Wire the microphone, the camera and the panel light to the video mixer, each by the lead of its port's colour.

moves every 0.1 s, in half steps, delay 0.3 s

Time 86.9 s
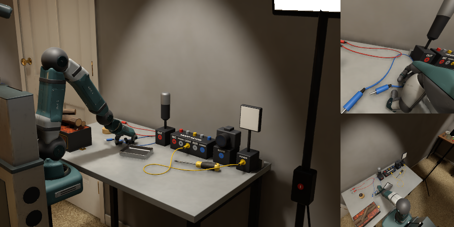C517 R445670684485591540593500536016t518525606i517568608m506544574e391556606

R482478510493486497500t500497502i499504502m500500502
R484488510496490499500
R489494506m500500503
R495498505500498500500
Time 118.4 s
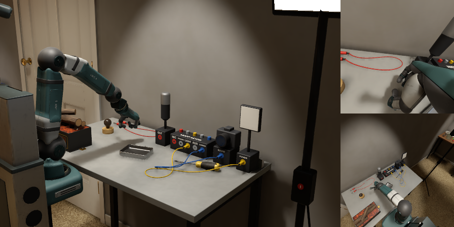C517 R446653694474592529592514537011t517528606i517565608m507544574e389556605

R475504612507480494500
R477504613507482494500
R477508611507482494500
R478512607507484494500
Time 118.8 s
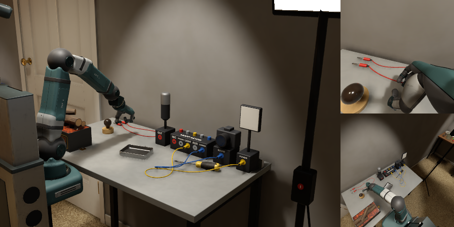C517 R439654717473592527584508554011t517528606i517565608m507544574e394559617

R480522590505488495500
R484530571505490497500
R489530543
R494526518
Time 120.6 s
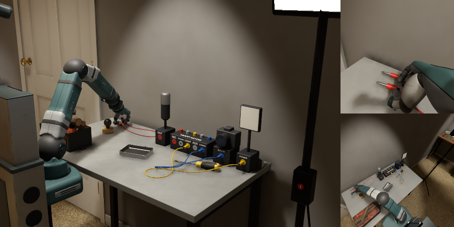C517 R430667752474592527573500569011t517528606i517565608m507544574e400572645

hold
Rt500505500i500495500
hold
Ri501495500
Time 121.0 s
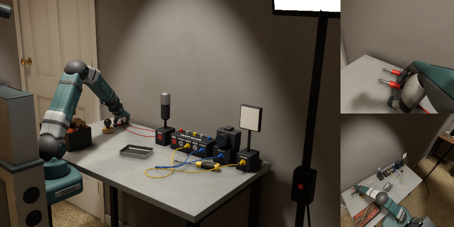C517 R429670752474592528572500569011t517529606i517565608m507544574e401574646

Ri501495500
Ri501495500
Rt500498500i500499499
Rt500502498i500497497m500500498
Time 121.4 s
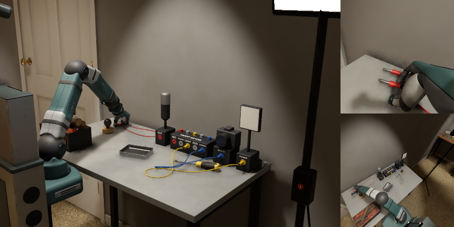C517 R429670752474592528572500569005t518533606i518561608m507544574e401574646

Rt501506497i501495496m500500497
Rt501505498i501495498m500500497
Rt500503499i500496499m500500497
Rt500502500i500497500m500500497
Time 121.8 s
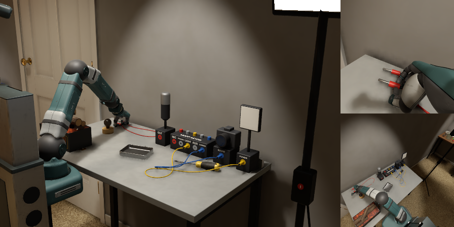C517 R429670752474592528572500569004t518532606i518559607m507544574e401574646

Rm500500497
Rm500500497
R500498500t500504498i501495498m500500497
R500484500t500508496i501491496m500500497
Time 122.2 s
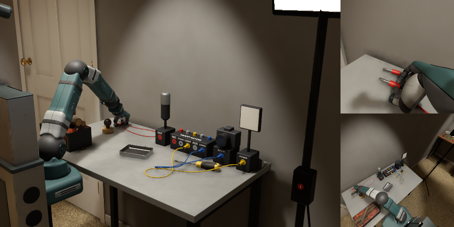C517 R429670752474592528572500569002t518534606i518558607m507544570e401574646

R501464496498502502500t500510495i502490495m500500497
R508440480497508507500t500507496i501493496m500500497
R516426460496514509500m500501498
R520426441496518511500
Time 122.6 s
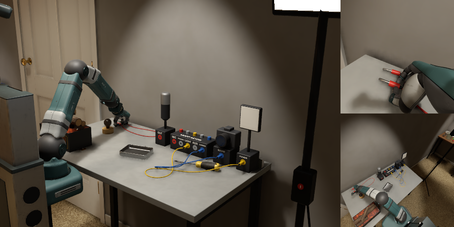C517 R429669752473592528572500569002t518534606i518558608m507544566e400573646

R524430429494520511500t501508496i502492496
R528436420494522511500t501510494i502490494
R531444414494524511500t501512493i502488493
R529452408495526513500t501514492i502487492
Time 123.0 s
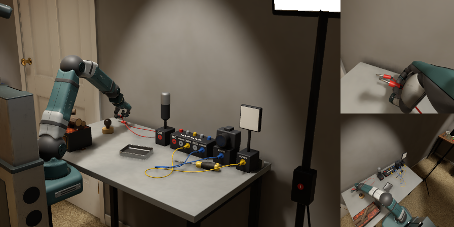C517 R432655744470591528578506562002t518534606i518557607m507545563e398567636

R531458403493526514500t501515491i503486491
R530466402492526512500t501516491i502485491
R532472399494528511500t502518490i501484491
R531478397496530511500
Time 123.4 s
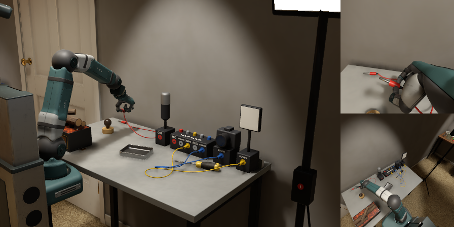C517 R438643727467589531587516547002t518534606i520557607m507545563e395560620

R533482397495532513500
R535486396495534513500
R537488398496534511500
R540490401496534511500
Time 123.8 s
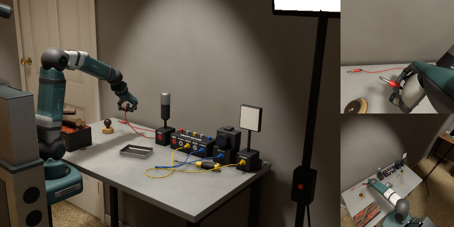C517 R444636706466587535593525527001t518535606i519557607m507545563e389556606

R543494405496536511500
R546498408496536511500
R549500412496536511500
R551502415498536511500
